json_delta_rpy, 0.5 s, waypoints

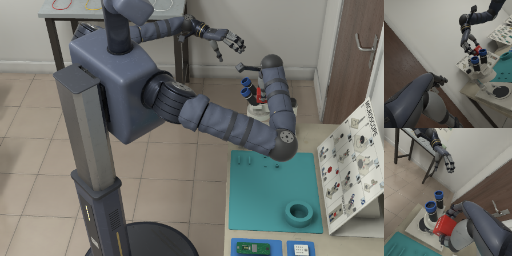R 507 -183 1052, -1 0 -100, 73 68 0, 37, tips 15 20 124, 24 73 125, 7 73 125, -11 43 56, -22 41 51. L 629 108 1018, 22 -61 -76, -20 74 -65, 96, tips 15 12 123, 21 -106 124, 4 -106 125, -13 -107 122, -28 -104 102. Base. Camera -678 -1184 2255, 48 57 -66, 75 -66 -3

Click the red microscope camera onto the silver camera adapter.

{"right": {"position": {"x": 59.1, "y": 34.4, "z": 23.5}, "grip": 0.24, "thumb": {"thumb_x": 4.0, "thumb_y": 42.0, "thumb_z": -17.0}, "index": {"index_x": -2.6, "index_y": -21.6, "index_z": -6.2}, "middle": {"middle_x": -1.8, "middle_y": -20.8, "middle_z": -7.4}, "ring": {"ring_x": -0.2, "ring_y": 0.2, "ring_z": -0.2}, "little": {"little_x": 0.5, "little_y": 0.0, "little_z": -0.1}}, "left": {"position": {"x": -0.3, "y": 0.2, "z": 0.2}}}
